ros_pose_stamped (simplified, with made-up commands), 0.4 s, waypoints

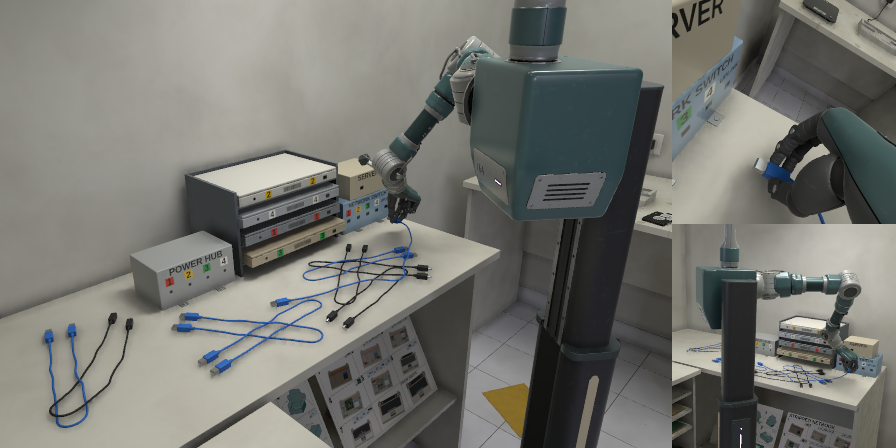R 106 -644 57, 13 -16 -98, -78 -63 0, 10, tips 15 35 124, 24 60 125, 7 60 125, -10 43 56, -22 42 51. Base. Camera 424 786 639, -9 -92 -38, -99 10 -1
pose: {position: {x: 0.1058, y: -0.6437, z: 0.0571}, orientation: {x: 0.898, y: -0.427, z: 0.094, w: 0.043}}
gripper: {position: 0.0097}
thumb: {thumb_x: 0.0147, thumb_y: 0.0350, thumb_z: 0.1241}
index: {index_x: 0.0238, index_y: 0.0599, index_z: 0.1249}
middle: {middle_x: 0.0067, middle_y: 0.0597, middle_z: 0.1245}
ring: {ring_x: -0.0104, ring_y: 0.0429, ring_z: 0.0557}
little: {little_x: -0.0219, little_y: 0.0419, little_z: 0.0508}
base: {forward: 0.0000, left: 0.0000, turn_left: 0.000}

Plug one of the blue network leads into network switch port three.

pose: {position: {x: 0.1121, y: -0.6520, z: 0.0562}, orientation: {x: 0.898, y: -0.427, z: 0.094, w: 0.043}}
gripper: {position: 0.0000}
thumb: {thumb_x: 0.0166, thumb_y: 0.0540, thumb_z: 0.1177}
index: {index_x: 0.0222, index_y: 0.0507, index_z: 0.1218}
middle: {middle_x: 0.0058, middle_y: 0.0501, middle_z: 0.1205}
ring: {ring_x: -0.0106, ring_y: 0.0426, ring_z: 0.0558}
little: {little_x: -0.0215, little_y: 0.0418, little_z: 0.0507}
